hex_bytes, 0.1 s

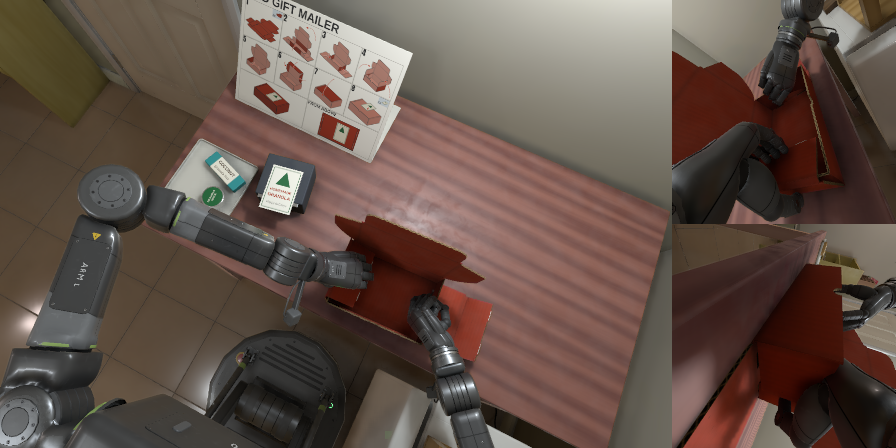R 236 941 107, 44 43 79, -87 0 49, 0, tips 15 37 106, 20 50 107, 7 45 63, -10 43 56, -22 41 51. L 28 918 143, 5 99 11, -99 4 11, 56, tips 15 -11 124, 21 -82 126, 4 -83 125, -12 -83 121, -28 -85 109. Base. Camera 1870, 1 96 29, 100 -1 0

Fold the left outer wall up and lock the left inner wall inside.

800800800800800800FEB8008008008008008008008008008008008008008008008008008008008008006C1800800800800800800800800800800800800800800800800800800
